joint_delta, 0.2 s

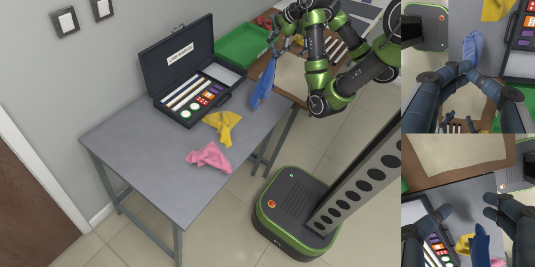R joints -11 -8 132 -12 -86 -164, 439 -177 1062, 0 1 -100, -99 15 0, 40, tips 0 -29 145, 12 28 146, -12 28 147. L joints -28 10 133 -18 -108 -162, 445 61 1163, -3 0 -100, 100 1 -3, 0, tips 0 6 145, 12 -3 147, -12 -5 147. Torso joints 758. Base. Camera 115 1000 1761, 37 -52 -77, -77 -63 5

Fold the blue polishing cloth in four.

R500500500500500500501t500499500i500500500m500500500 L500500500500500500501t500490495i500509496m500510496 B500500500
